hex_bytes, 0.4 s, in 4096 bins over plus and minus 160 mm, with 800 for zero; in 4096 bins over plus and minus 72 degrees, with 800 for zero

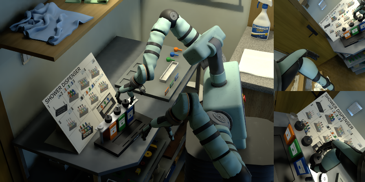R -79 1197 1456, 0 100 1, -98 0 21, 36, tips 13 15 104, 20 63 105, 6 64 105. L 56 1015 1030, 0 100 0, 99 0 -15, 81, tips 13 10 103, 18 -89 104, 3 -90 105. Base. Camera 1329, -1 61 79, 100 2 0

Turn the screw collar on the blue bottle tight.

7F57FE80A808804341A2C7FE8428008007D380080A7D68008027FF7FF800800800000800800800800800800800800800800800800
